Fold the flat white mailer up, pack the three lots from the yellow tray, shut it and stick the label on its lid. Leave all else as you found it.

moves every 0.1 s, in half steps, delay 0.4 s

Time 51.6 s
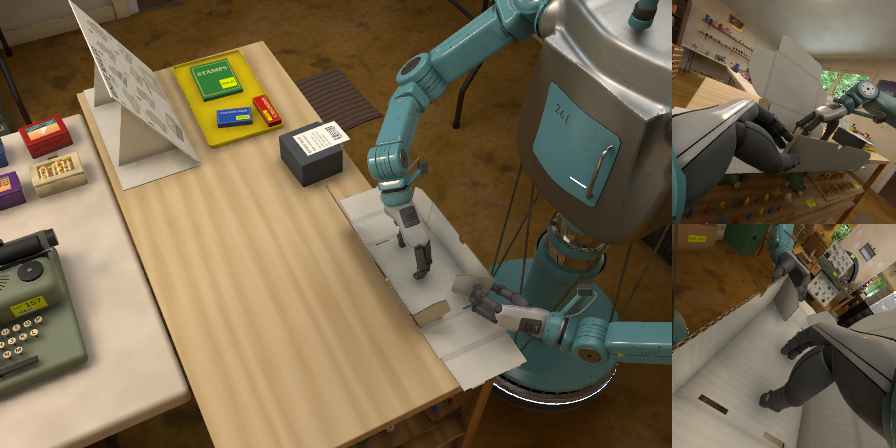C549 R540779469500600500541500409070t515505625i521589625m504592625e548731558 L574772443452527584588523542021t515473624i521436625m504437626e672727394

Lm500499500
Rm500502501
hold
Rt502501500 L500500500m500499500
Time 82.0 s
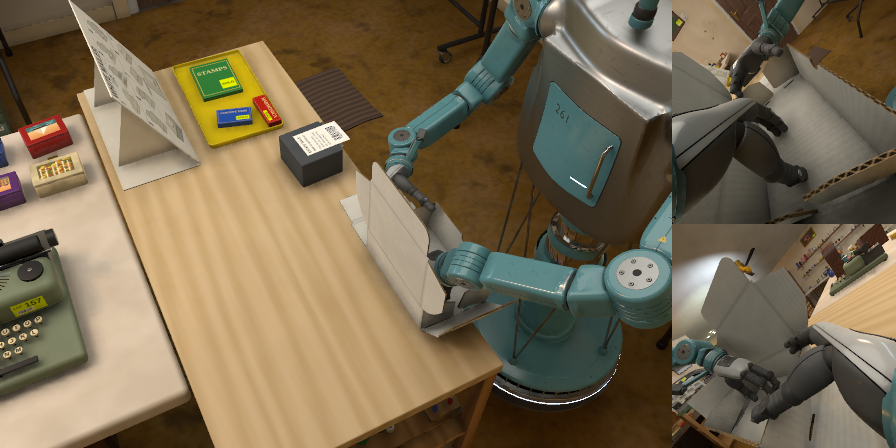C549 R537763485544508410411492456096t517488623i521606624m505605625e592750583 L548779451499600500552500414065t515493624i521414625m505412625e613701394

hold
Rt496501500
Rt496505502i500495501m497498500
Rt498508502i500490501m499494500
R496508499t499508501
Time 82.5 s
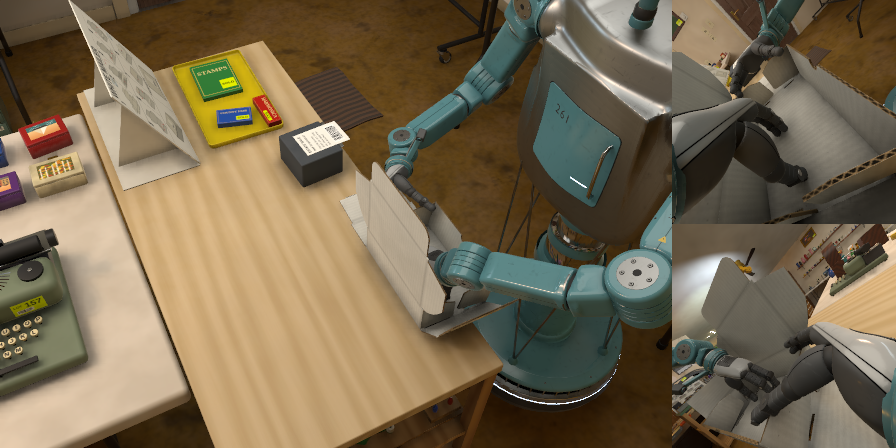C549 R537763485544509411411492456096t517487622i521606624m505606625e591750583 L548779451499600500552500414065t515493624i521414625m505412625e613701394

Rm499494500
R496506499t499503500i500499500m498494500
hold
R496504499
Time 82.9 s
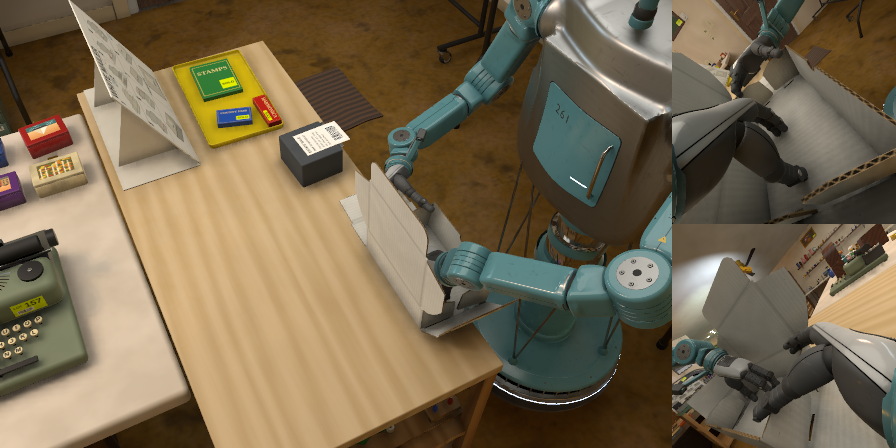C549 R537763485544509411411492456095t516491624i521600625m505604625e591750583 L548779451499600500552500414065t515493624i521414625m505412625e613701394

R495506497502500500500t498500499m498499501
Ri500497501m498498501
R498506498t498505501i500495501
R496506499500500498500t498504501i500496501
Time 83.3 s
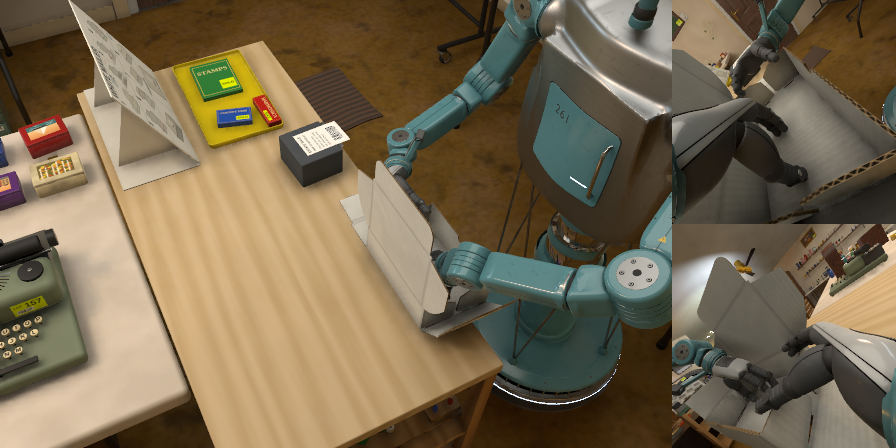C549 R536763485544509410411492456083t517498626i521596625m506596625e591750582 L548779451499600500552500414065t515493624i521414625m505412625e613701394

Rt498504501m498499500
R498506498
hold
hold
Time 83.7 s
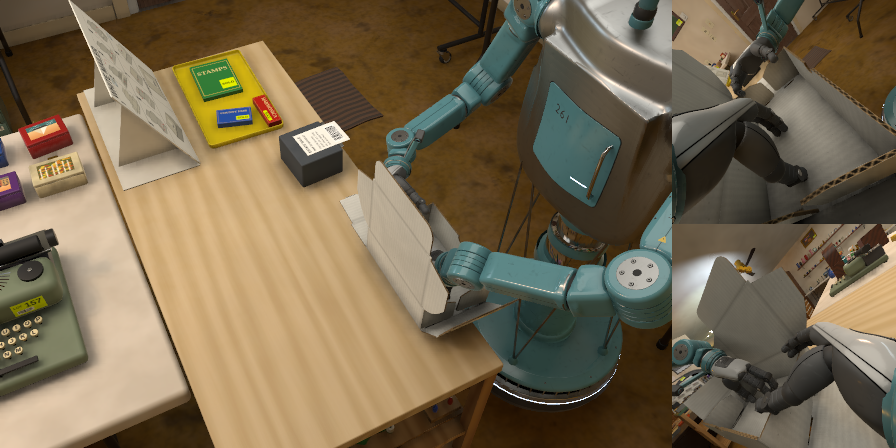C549 R535763485544509410411491456080t517499625i521593626m506594625e591750582 L548779451499600500552500414065t515493624i521414625m505412625e613701394

hold
L504498497t500497500i500501500m500505500
L505478495502500500500t500487500i500508500m500509500
L512442484513500506500t501474497i500517499m500512499
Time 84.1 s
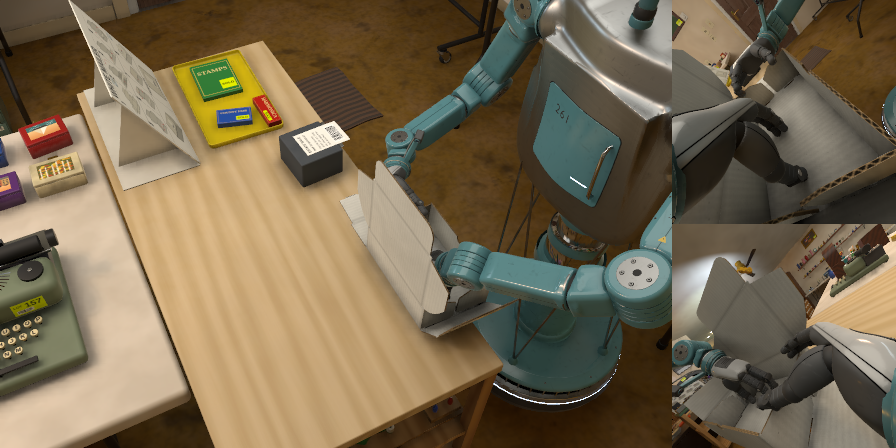C549 R535763484544509410411491456075t516502626i521591626m506593625e591750581 L548779451499600500552500414065t515493624i521414625m505412625e613701394

Rm498500500 L522414471524502513500t502466493i500523497m500514498
L529404461531504518500t500504500i501500500m500500501
L530404459533504517500t499515502i500493501m500498501
L534408453533504517500
L525440464524502513500i500497500
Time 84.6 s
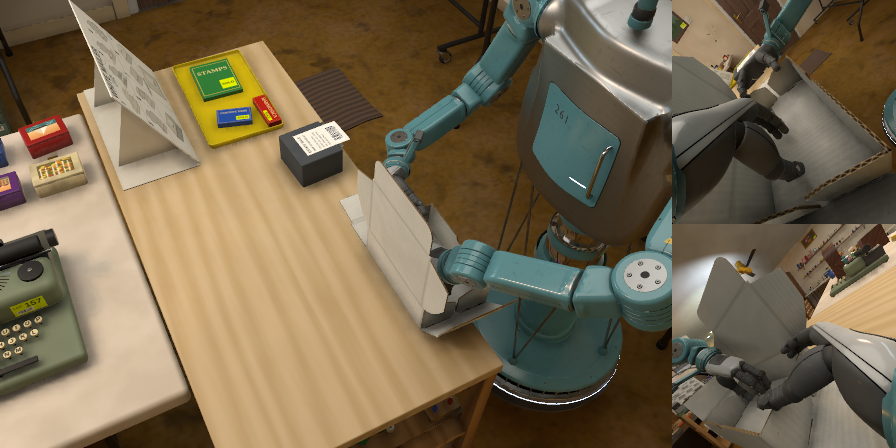C549 R535763484544509410411491456075t516502626i521591626m506593625e591750581 L549773450498600504552504415044t516480624i521422625m505420625e617699391

L512478484
hold
hold
R500500500500500500500 L500500500500500500500
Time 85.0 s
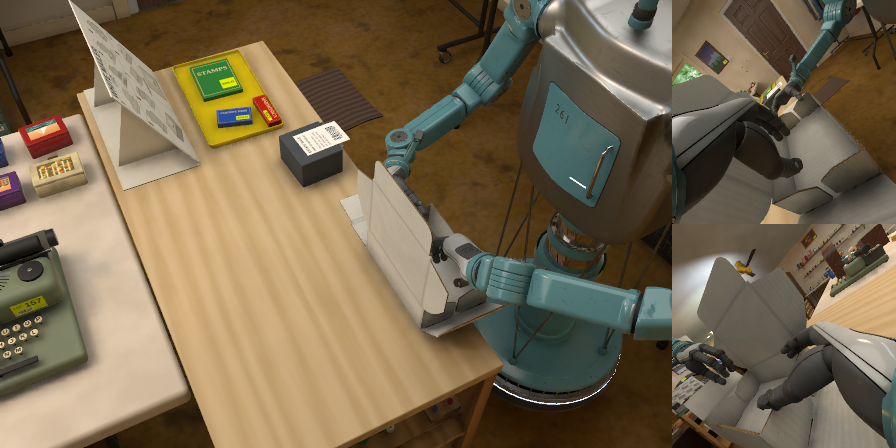C549 R535763484544509410411491456075t516502626i521591626m506593625e591750581 L555752441486595526547530417044t515482624i521423625m505422625e635698381

hold
hold
hold
hold
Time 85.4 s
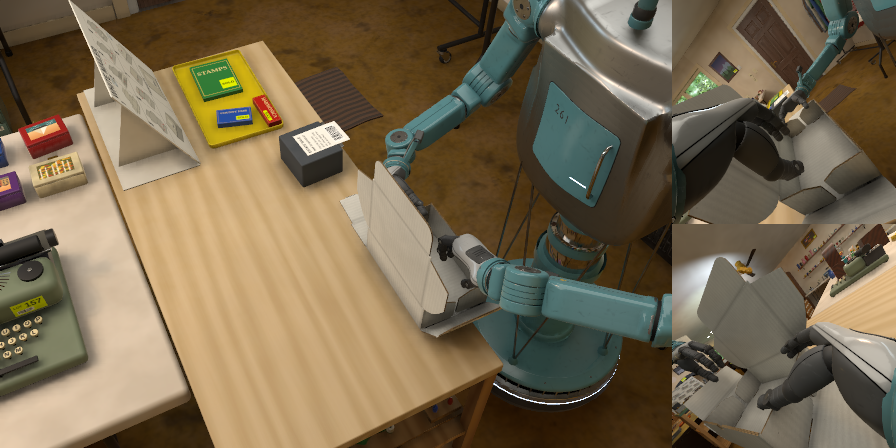C549 R535763484544509410411491456075t516502626i521591626m506593625e591750581 L557749440483594531547535419046t515484624i521423625m505422625e639699380

R498506500502500498500 L504488489505500503500
R498510500503500495500 L515476476511502506500
L535476450518502510500
L554480425522502511500
L564484410524504513500
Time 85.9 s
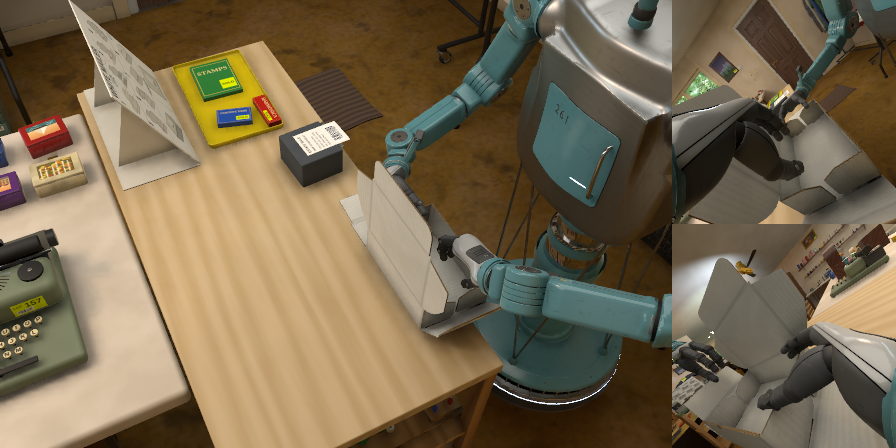C549 R535763484544508410411491456075t516502626i521591626m505593625e591750581 L557749440483594531546535419046t515484624i521423625m505422625e639699380

L564494410524504513500
L548526414526502514500
L529558421531504516500
L509580438528504514500
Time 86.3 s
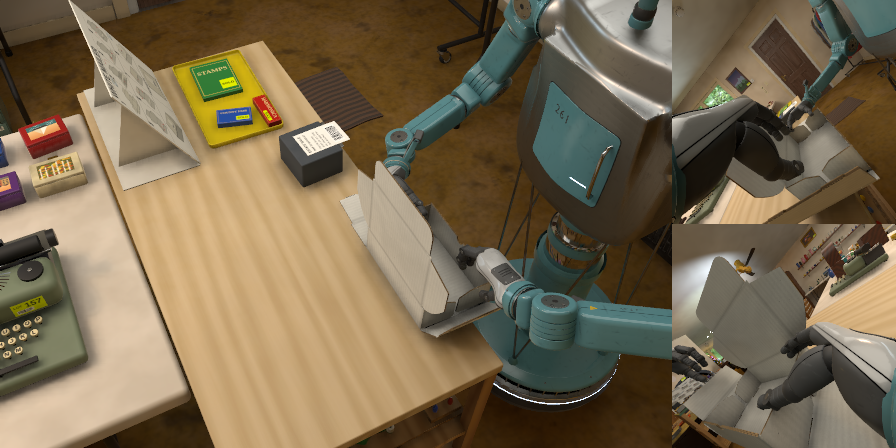C549 R535763484544509411411492456075t516502626i521591626m506593625e590750582 L565743428477587543542549424046t515484624i521423625m505422625e650700378

L495588452526504512500
L485574480520502509500
L477554511513502506500
R500506500 L481530521507500503500
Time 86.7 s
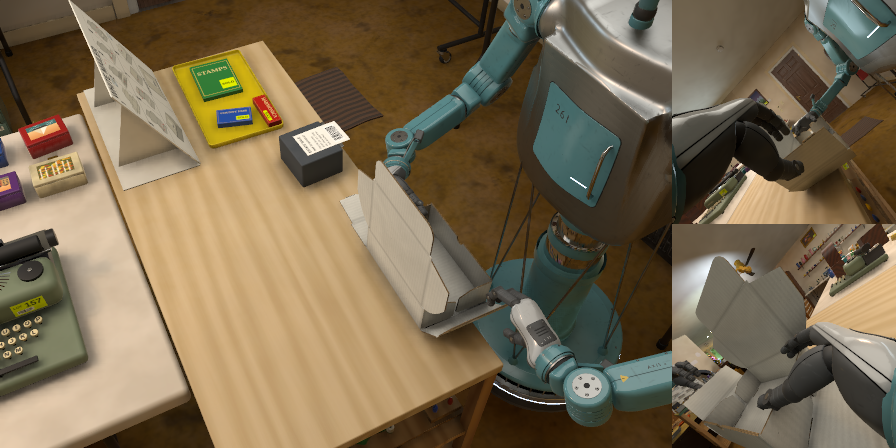C549 R535764484544509411411492456075t516502626i521591626m506593625e590750582 L574749410469573561534568435046t515484624i521423625m505422625e658705380

L490514512502500502500
hold
hold
L498500502
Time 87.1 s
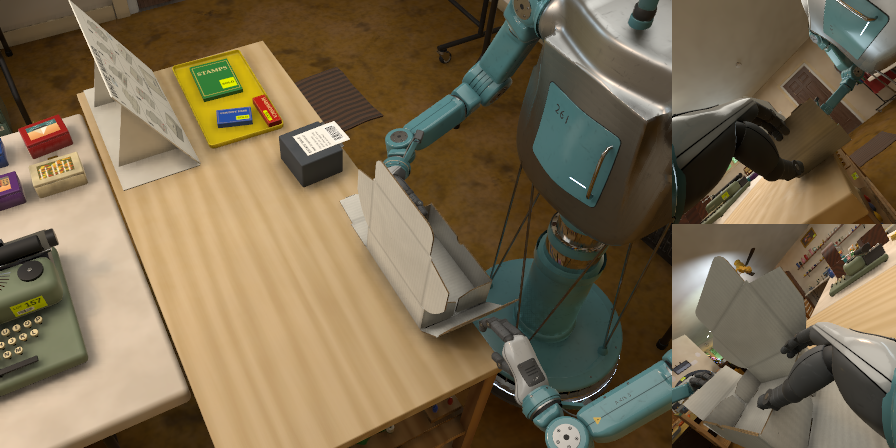C549 R535764484544509411411492456074t516502626i521591626m506593625e590750582 L570762408465562570527579445046t515484624i521423625m505422625e645718387

L490490516
L482482529
L479478537
L479478539
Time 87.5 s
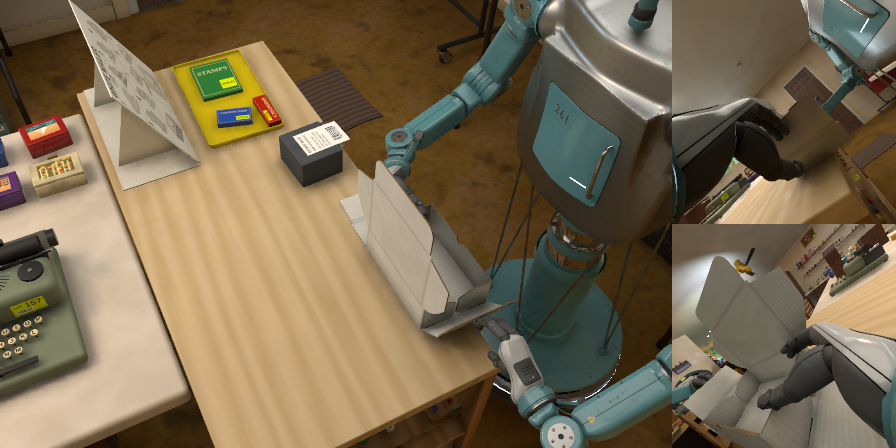C549 R535764484544509411411492456074t516502626i521591626m506593625e590750582 L570763409465561571527579445046t515484624i521423625m505422625e644719388

L477482540
L478488542
L478492542
L478496542
